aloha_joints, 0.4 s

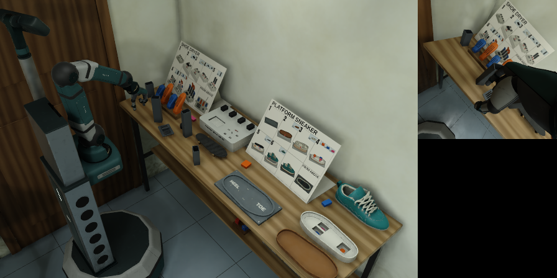R joints -20 -13 141 22 10, 381 141 164, -14 6 -99, 97 21 -13, 31, tips 15 15 124, 15 78 126, 6 43 74. Torso joints 529. Base. Camera -359 -1395 1370, 46 60 -66, 78 -63 -2
[-0.354, -0.235, 2.466, 0.387, 0.172, 0.32, 0.015, 0.015, 0.124, 0.015, 0.078, 0.126, 0.006, 0.043, 0.074, 0.529, 0.000, 0.000, 0.000]

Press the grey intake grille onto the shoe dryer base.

[-0.277, -0.193, 2.489, 0.281, 0.208, 0.33, 0.015, 0.015, 0.124, 0.015, 0.078, 0.126, 0.006, 0.043, 0.074, 0.529, 0.000, 0.000, 0.000]
